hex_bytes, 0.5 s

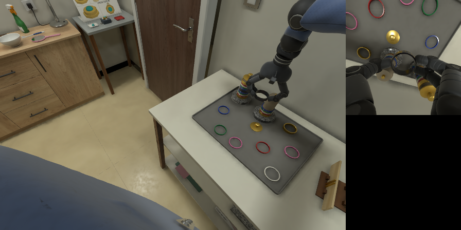R 409 544 566, -1 100 1, -82 -2 58, 52, tips 0 -38 164, 15 36 164, -15 36 164. Camera 704, 0 77 64, 100 0 0

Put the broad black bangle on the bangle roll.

5B4574766800800801C23800800800800800800800800800
